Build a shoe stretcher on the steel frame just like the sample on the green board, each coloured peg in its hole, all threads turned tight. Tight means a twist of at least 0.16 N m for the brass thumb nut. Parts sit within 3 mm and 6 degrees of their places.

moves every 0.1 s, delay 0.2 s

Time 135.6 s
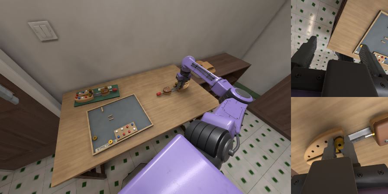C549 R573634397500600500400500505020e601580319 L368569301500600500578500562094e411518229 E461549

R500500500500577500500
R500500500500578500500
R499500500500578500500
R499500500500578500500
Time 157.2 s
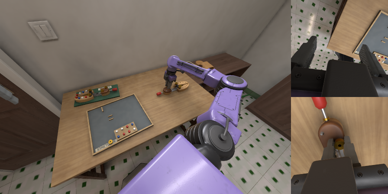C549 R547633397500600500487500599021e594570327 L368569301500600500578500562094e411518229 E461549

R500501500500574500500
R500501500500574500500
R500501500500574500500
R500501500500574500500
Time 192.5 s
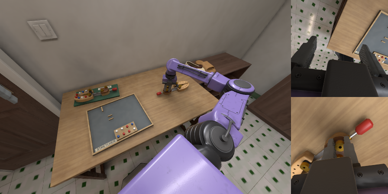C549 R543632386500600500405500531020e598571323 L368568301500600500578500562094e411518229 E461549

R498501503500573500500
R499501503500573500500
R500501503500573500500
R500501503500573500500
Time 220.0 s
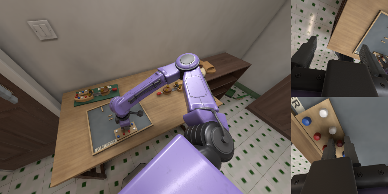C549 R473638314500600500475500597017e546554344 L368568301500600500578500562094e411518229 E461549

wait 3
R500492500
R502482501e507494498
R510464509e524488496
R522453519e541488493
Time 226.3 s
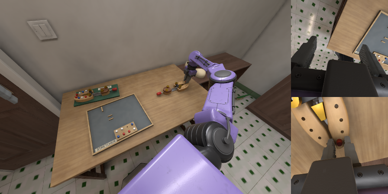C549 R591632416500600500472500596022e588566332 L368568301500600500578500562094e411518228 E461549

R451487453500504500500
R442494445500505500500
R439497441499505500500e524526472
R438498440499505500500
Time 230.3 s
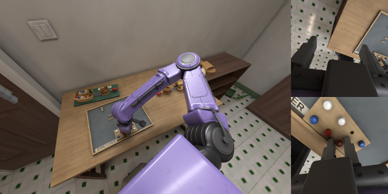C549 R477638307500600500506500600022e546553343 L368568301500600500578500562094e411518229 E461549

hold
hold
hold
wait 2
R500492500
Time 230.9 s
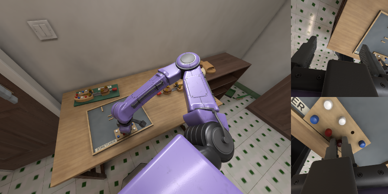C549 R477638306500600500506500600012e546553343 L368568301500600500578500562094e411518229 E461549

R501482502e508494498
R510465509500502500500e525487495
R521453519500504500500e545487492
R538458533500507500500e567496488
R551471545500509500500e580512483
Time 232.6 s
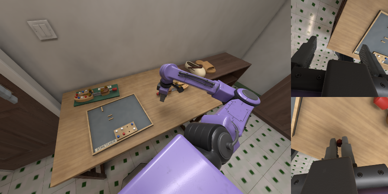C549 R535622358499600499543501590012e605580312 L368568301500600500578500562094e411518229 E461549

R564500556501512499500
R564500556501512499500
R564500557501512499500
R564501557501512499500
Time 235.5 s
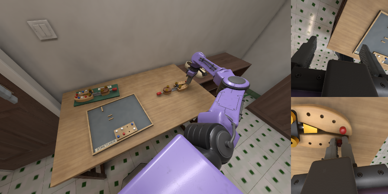C549 R593634409500600500570500571012e595569326 L368568301500600500578500562094e411518229 E461549

hold
hold
hold
R500501500500500500510
hold
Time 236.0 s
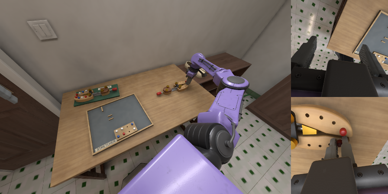C549 R593635410500600500570500571012e595569326 L368568301500600500578500562094e411518229 E461549

hold
hold
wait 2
R500490500
R497480497
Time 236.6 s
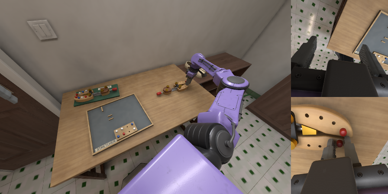C549 R593636410500600500570500571022e595569326 L368568301500600500578500562094e411518229 E461549

R482472485499499500500
R465471471499498500500
R450478459500496500500
R442487452500495500500
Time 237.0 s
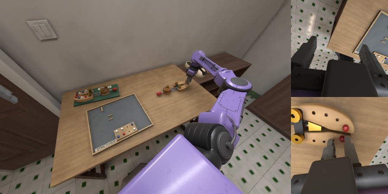C549 R589629406500600500570500572022e598572322 L368568301500600500578500562094e411518229 E461549

R438495448500495500500
R435499446499495500500
R435500445499494500500
R434500445499494500500
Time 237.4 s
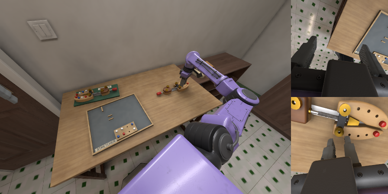C549 R569625390500600501566499575022e604579314 L368568301500600500578500562094e411518229 E461549

R435500445499493500500
R434500446499494501500
R434500446498493501500
R434501445498493501500
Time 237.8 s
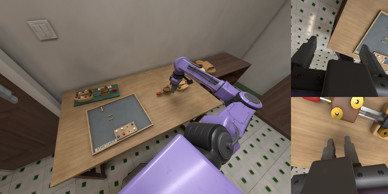C549 R548625373501600502560498580022e606580312 L368568301500600500578500562094e411518229 E461549

R435501445498493501500
R435501445499494501500
R435500445499494501500
R434500444499494500500
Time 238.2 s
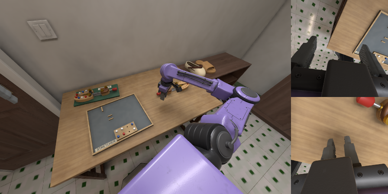C549 R527625356500600501554499584022e602575318 L368568301500600500578500562094e411518229 E461549

R435500445499494500500
R435501445499494501500
R435502445499494501500
R436503445499494501500
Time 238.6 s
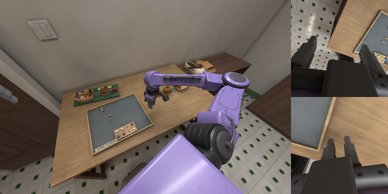C549 R506625339501600501549499587022e589563331 L368568301500600500578500562094e411518229 E461549

R441506450499495501500
R450510457499496501500
R464515469
R477517480
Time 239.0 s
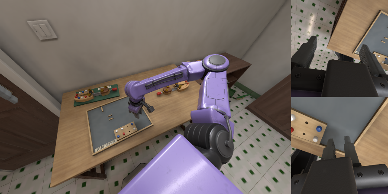C549 R487626323501600501544499590022e566551340 L368568301500600500578500562094e411518229 E461549

R489515489
R495510495
hold
hold
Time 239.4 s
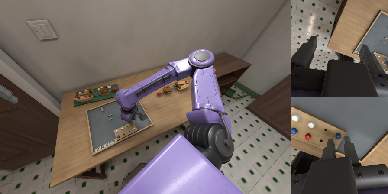C549 R481631318501600500543500590022e556550341 L368568301500600500578500562094e411518229 E461549

hold
hold
R500507500
R500513500
R500518500
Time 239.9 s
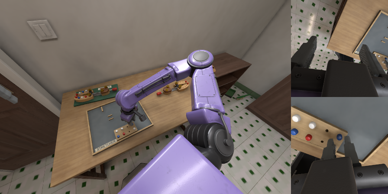C549 R480632318500600500543500590022e556550342 L368568301500600500578500562094e411518229 E461549

R500517499
R500513500e499509503
R500508500
hold
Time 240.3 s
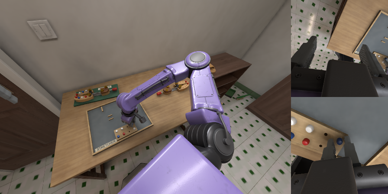C549 R480637318500600500543500590022e555552342 L368568301500600500578500562094e411518229 E461549

hold
hold
R500500499500500500477
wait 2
R500500500
hold
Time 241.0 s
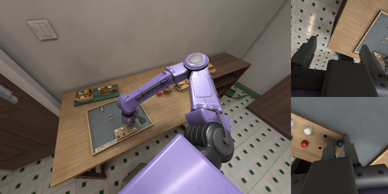C549 R480638318500600500543500590022e555553343 L368568301500600500578500562094e411518229 E461549

hold
hold
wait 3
R500492500
R502482501
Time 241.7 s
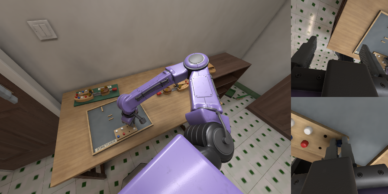C549 R480638318500600500543500590012e555553343 L368568301500600500578500562094e411518229 E461549

R510464510500499500500
R521453520500497500500
R537457535500496500500e560503484
R550471547500495500500e570520480
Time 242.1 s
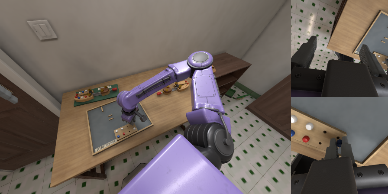C549 R483629320500600500542500591012e561550341 L368568301500600500578500562094e411518229 E461549

R559487555500495499500e572533476
R562496559500495499500e565539472
R563500559500495498500
R563501559500494498500
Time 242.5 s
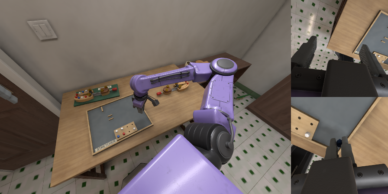C549 R500622336499600500537501593012e584558333 L368568301500600500578500562094e411518229 E461549

R563501560501494498500
R564501560501494499500
R564501560501494499500
R564501560500494499500
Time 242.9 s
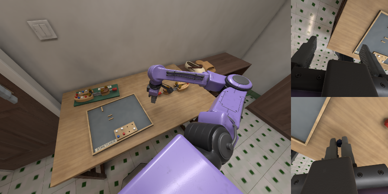C549 R520622356499600500530501595012e598570323 L368568301500600500578500562094e411518229 E461549

R564501560500494499500
R563500560501494499500
R564501560501494499500
R564500559501494499500
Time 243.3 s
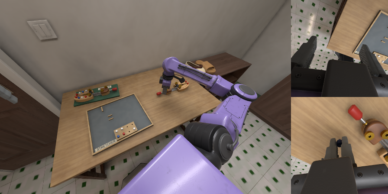C549 R540622375499600499524501597012e602576318 L368568301500600500578500562094e411518229 E461549

R564501560501494499500
R563500560501494499500
R563501560501494499500
R562501559501495499500
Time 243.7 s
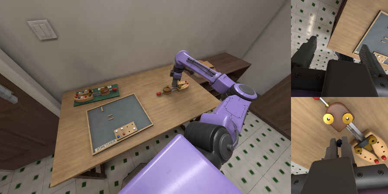C549 R560622394499600499517501599012e600574320 L368568301500600500578500562094e411518229 E461549

R557505554502496499500
R550510546502496499500
R536515533
R523517521
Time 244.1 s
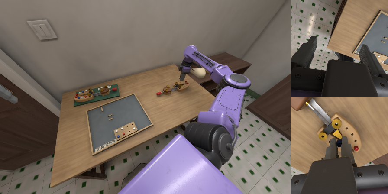C549 R579624411499600498512502599012e591565329 L368568301500600500578500562094e411518229 E461549

R511514511
R505509505501500499500
R502505502
hold
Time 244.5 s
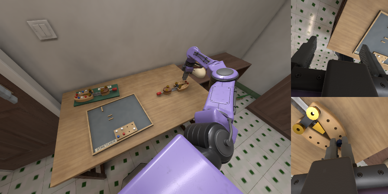C549 R585629417499600500510500599012e585564333 L368568301500600500578500562094e411518229 E461549

hold
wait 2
R500501499
R499504499
R500506499
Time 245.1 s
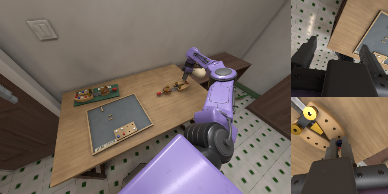C549 R585629417500600500510500599012e585564333 L368568301500600500578500562094e411518229 E461549

R500507500
R500506500
R500506500
R500505500
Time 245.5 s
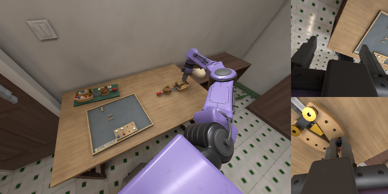C549 R585631417500600500510500599012e585565334 L368568301500600500578500562094e411518229 E461549

R500506500
R500506500
R499506500
R500506499
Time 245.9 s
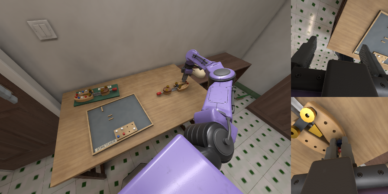C549 R585633417500600500510500599012e584565334 L368568301500600500578500562094e411518229 E461549

R500505500
R500504500
R500502500
hold
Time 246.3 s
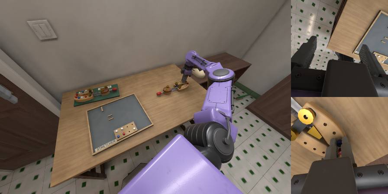C549 R585635417500600500510500599012e584566334 L368568301500600500578500562094e411518229 E461549

hold
R500500500500501500510
hold
hold
hold
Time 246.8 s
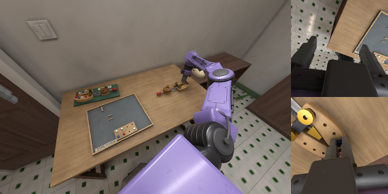C549 R585635417500600500511500599022e584566334 L368568301500600500578500562094e411518229 E461549

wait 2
R500490499
R498481497
R485472483
R469471467
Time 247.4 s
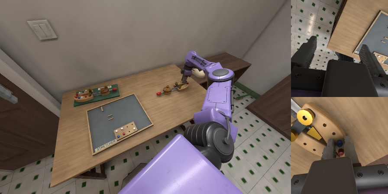C549 R585634417500600500511500599022e585565333 L368568301500600500578500562094e411518229 E461549

R454478451
R447487443
R443495440e528531472
R442499439e520524476
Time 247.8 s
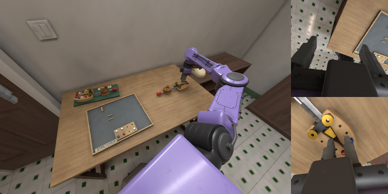C549 R575626406500600500511500599022e597571323 L368568301500600500578500562094e411518229 E461549

R442500438
R442500437
R442500436
R442500437
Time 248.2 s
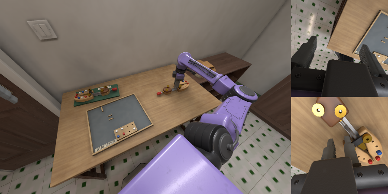C549 R556625387500600501511499599022e603578316 L368568301500600500578500562094e411518229 E461549

R442501436
R442500437499501500500
R442501436
R442500437
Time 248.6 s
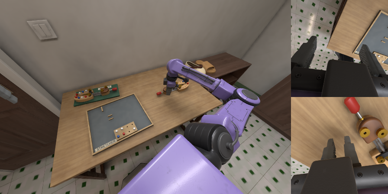C549 R538625367500600501511499599022e603577316 L368568301500600500578500562094e411518229 E461549

R442501436
R442501436498500501500
R442501436
R442500437
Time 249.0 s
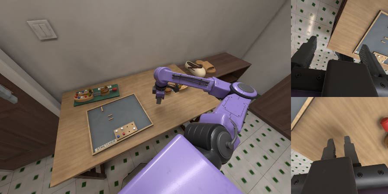C549 R519625347501600502512498599022e597570324 L368568301500600500578500562094e411518229 E461549

R442501437
R443502437
R448506442
R455510450499501501500e431473519
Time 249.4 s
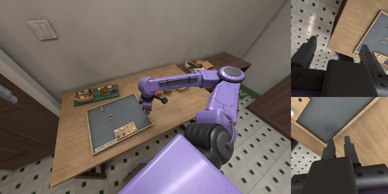C549 R500625327501600501512499599022e579556336 L368568301500600500578500562094e411518229 E461549

R468515464
R479517476
R490515488
R496511494
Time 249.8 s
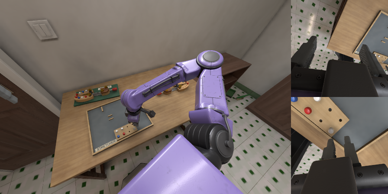C549 R486628312501600501513499599022e560549341 L368568301500600500578500562094e411518229 E461549

hold
hold
hold
hold
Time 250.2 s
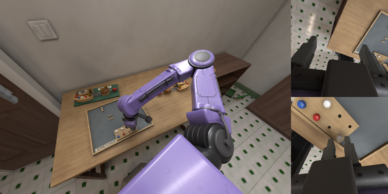C549 R484632310500600500513500599022e557550341 L368568301500600500578500562094e411518229 E461549

R500506500
R500513500
R500517500
R500517500
R500512500
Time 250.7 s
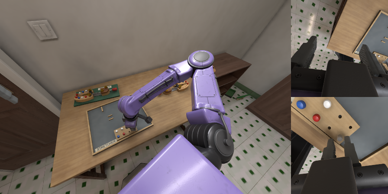C549 R484634310500600500513500599022e556551342 L368568301500600500578500562094e411518229 E461549

R500508500
hold
hold
hold
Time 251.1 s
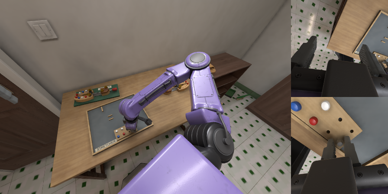C549 R484638310500600500513500599022e555552342 L368568301500600500578500562094e411518229 E461549

hold
R500500500500500500478
hold
hold
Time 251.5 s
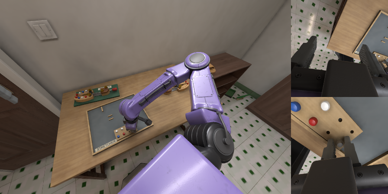C549 R484639310500600500513500599013e555552342 L368568301500600500578500562094e411518229 E461549

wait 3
R500492500e503499499
R502482502500501500500e509496497
R510464509500506500500e527490492
R521453519500514500500e544489486
